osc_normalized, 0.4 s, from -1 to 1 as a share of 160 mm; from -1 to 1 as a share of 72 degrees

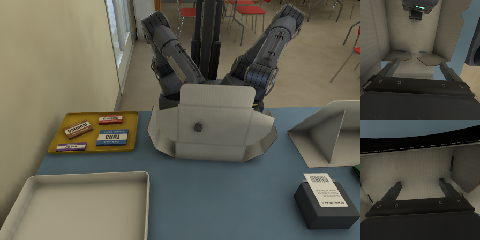R 489 -4 15, 1 0 -100, 3 -100 0, 101. L 467 159 97, -14 -1 -99, -99 -4 14, 110. Base. Camera 1157 -13 665, -77 -8 -63, -11 99 1

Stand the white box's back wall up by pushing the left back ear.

[0.000, 0.000, 0.000, 0.000, 0.000, 0.000, -0.82, 0.068, -0.011, -0.045, 0.002, -0.038, 0.001, -0.11, 0.000, 0.000, 0.000]
